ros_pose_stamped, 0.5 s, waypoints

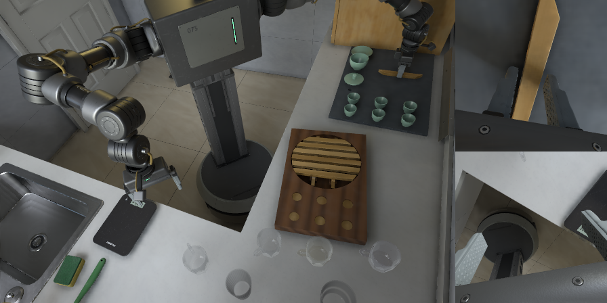R 549 -343 297, 0 0 -100, 0 -100 0, 110. L 237 802 32, 0 0 -100, 71 -70 0, 31. Base. Camera 1067 -204 1010, -62 10 -78, 35 92 -16
right_pose: {position: {x: 0.5494, y: -0.3433, z: 0.2967}, orientation: {x: -1.000, y: 0.000, z: 0.000, w: 0.000}}
right_gripper: {position: 0.1100}
left_pose: {position: {x: 0.2365, y: 0.8022, z: 0.0322}, orientation: {x: -0.923, y: -0.385, z: 0.002, w: 0.000}}
left_gripper: {position: 0.0309}
base: {forward: 0.0000, left: 0.0000, turn_left: 0.000}

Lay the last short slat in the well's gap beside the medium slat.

right_pose: {position: {x: 0.5496, y: -0.3432, z: 0.2966}, orientation: {x: -1.000, y: 0.000, z: -0.001, w: 0.000}}
left_pose: {position: {x: 0.2366, y: 0.8025, z: 0.0321}, orientation: {x: -0.923, y: -0.385, z: -0.002, w: -0.001}}
left_gripper: {position: 0.0144}
base: {forward: 0.0000, left: 0.0000, turn_left: -0.001}
